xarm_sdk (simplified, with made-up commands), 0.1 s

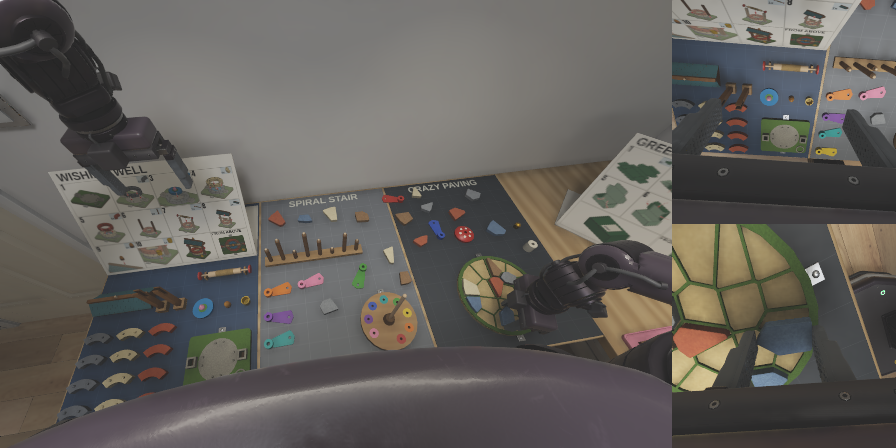R 234 -455 48, 0 0 -100, -93 36 0, 49. L 497 278 346, 0 0 -100, 0 -100 0, 110. Base. Head -8 56. Camera 125 -11 703, 55 -8 -83, -14 -99 0
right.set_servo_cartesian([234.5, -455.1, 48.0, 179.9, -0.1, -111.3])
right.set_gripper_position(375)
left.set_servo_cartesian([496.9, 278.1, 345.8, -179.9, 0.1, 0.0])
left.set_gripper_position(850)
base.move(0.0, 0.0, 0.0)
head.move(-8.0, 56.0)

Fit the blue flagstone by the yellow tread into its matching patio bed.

right.set_servo_cartesian([234.3, -455.6, 41.2, 179.8, -0.1, -111.3])
right.set_gripper_position(299)
left.set_servo_cartesian([497.0, 277.9, 345.8, -180.0, 0.1, 0.0])
base.move(-0.1, 0.1, 0.0)
